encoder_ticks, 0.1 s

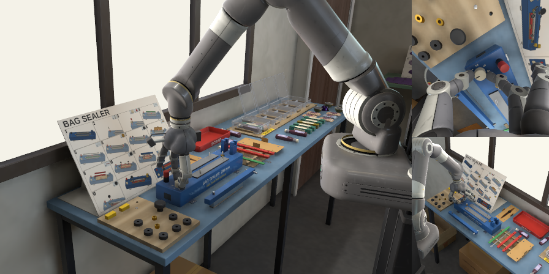R joints -22 36 -22 111 8 41 29, 575 23 69, 3 -4 -100, 63 -77 5, 24, tips 0 -25 176, 30 111 167, 0 23 178, -30 111 167. Torso joints 770. Base. Camera 196 1032 595, 27 -90 -34, -96 -29 3
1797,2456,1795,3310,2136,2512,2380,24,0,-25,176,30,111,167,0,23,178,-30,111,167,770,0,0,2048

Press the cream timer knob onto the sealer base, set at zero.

1796,2455,1794,3310,2135,2513,2380,10,0,-22,175,30,111,168,0,19,177,-30,111,167,770,0,0,2048
